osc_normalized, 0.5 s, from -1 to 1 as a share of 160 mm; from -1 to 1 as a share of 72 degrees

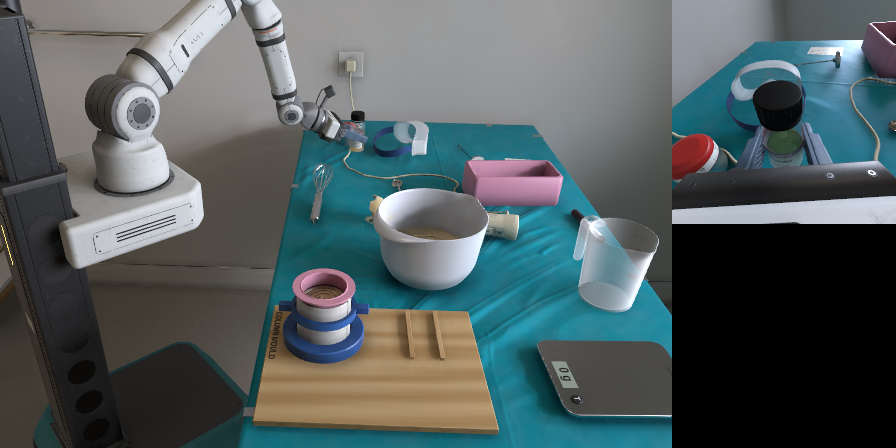R 735 27 72, 83 -36 -42, -40 -91 -1, 42. Base. Camera -372 -1160 701, 57 66 -49, 76 -65 2

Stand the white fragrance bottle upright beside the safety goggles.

[-0.002, -0.004, -0.027, 0.000, 0.000, 0.000, 0.30, 0.000, 0.000, 0.000]
